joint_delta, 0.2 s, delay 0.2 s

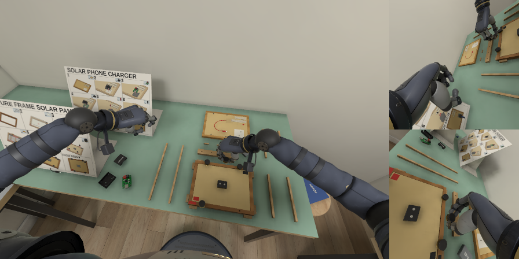R joints 37 40 -60 104 59 -54 -14, 466 -87 64, 0 -1 -100, 42 91 0, 17, tips 16 26 124, 24 59 125, 6 58 125, -10 42 56, -22 41 51. L joints 16 64 -27 120 67 -41 -19, 494 231 190, 33 -9 -94, -57 78 -27, 10, tips 18 -29 106, 18 -65 107, 7 -43 74, -10 -40 66, -21 -39 59. Torso joints 793. Base. Camera 125 8 678, 62 6 -79, 10 -99 0

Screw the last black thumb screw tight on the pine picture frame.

R471608469625588516375485t501516496i499494499m500493497r500500500l501499501 L500500500500500499501499t500501500i500500500m500499499r500499499l500500500 B500500500
